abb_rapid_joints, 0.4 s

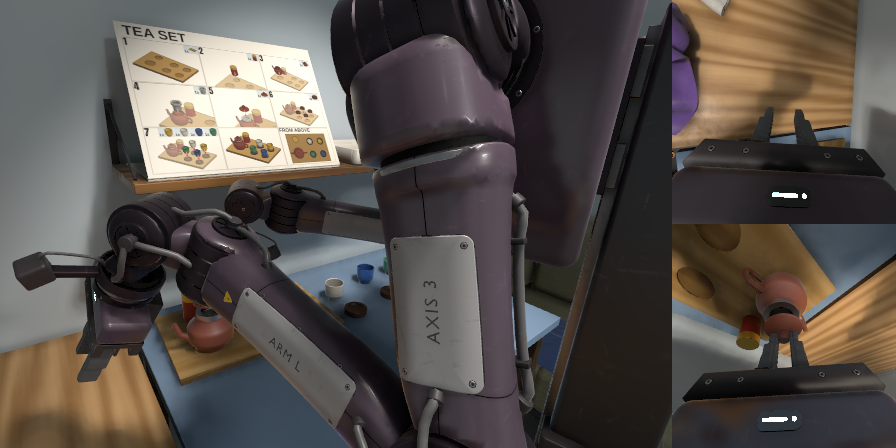R joints 19 -8 -37 83 -7 -78 16, 536 94 139, 37 19 -91, -48 88 -1, 16. L joints -21 11 3 131 31 -82 -136, 414 347 190, 45 24 -86, 87 -34 36, 30. Torso joints 805. Base. Camera -45 486 502, 55 -78 -31, -81 -59 5
T_ROB_R: MoveAbsJ [19.3,-7.5,-36.9,82.8,-6.8,-78.3,16.5], vmax, fine, tool0;
T_ROB_R: g_MoveTo 15.6;
T_ROB_L: MoveAbsJ [-21.4,10.9,3.2,131.1,31.5,-81.9,-135.8], vmax, fine, tool0;
T_ROB_L: g_MoveTo 29.5;
Set_torso [805.2];
Set_base [0.0,0.0,0.0];

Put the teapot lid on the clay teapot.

T_ROB_R: MoveAbsJ [19.0,-7.3,-36.6,83.0,-6.9,-78.2,16.3], vmax, fine, tool0;
T_ROB_R: g_MoveTo 9.7;
